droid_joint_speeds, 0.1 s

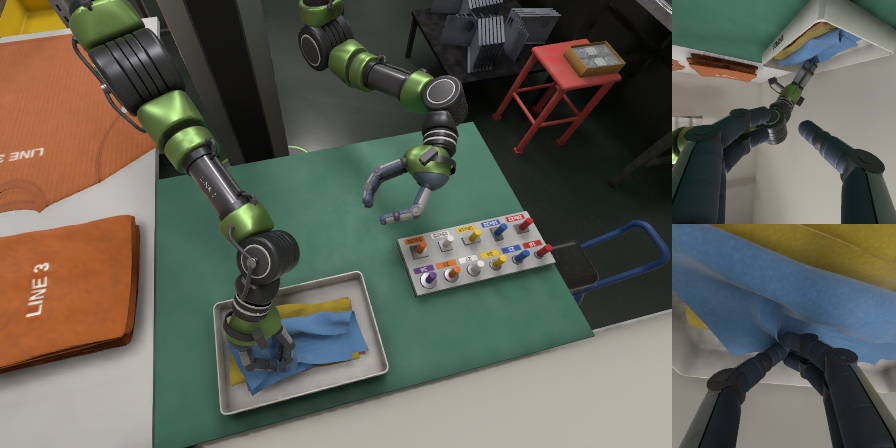R joints -25 48 27 -53 -63 -54, 778 3 37, 47 12 -88, -33 94 -5, 0, tips 0 -6 146, 12 6 148, -12 6 148. L joints 28 3 102 64 -60 -166, 585 243 187, 38 -87 -31, 92 40 0, 28, tips 0 23 146, 12 -22 146, -12 -22 146. Torso joints 636. Base. Camera 861 95 707, -45 11 -89, 24 97 0

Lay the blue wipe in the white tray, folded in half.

[0.00, -0.07, 0.20, 0.05, -0.08, -0.11, 1.00, 0.000, 0.000, 0.000, 0.000, 0.000, 0.000, 0.000, 0.000, 0.000, 0.00, 0.00, 0.00, 0.00, 0.00, 0.00, 0.77, 0.000, 0.000, 0.000, 0.000, 0.000, 0.000, 0.000, 0.000, 0.000, 0.000, 0.000, 0.000, 0.00]
